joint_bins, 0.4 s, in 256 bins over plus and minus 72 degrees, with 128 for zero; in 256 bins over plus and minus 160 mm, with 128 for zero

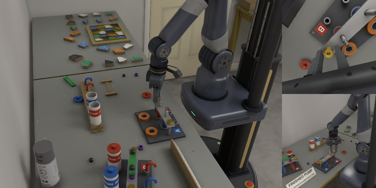R joints -7 15 123 0 43 -142, 327 33 89, 0 0 -100, 51 86 0, 29. Torso joints 420. Base. Camera 702 975 808, -25 -78 -57, -96 30 2

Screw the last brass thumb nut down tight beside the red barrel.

128 128 128 128 128 108 28 128 128 128 128
